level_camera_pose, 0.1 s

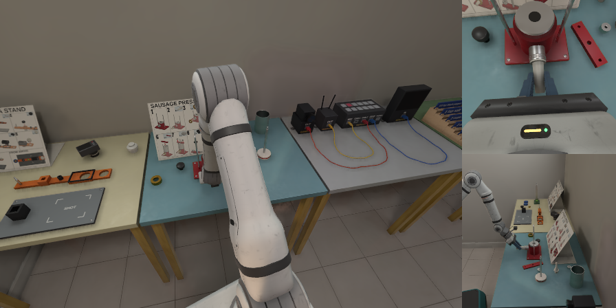R -77 716 635, -7 78 62, 98 -6 19, 21. Base. Camera 775, 0 67 74, 100 0 0
R481679409493578562598494519021 B500500500

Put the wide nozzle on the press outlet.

R481679410493578562598495517018
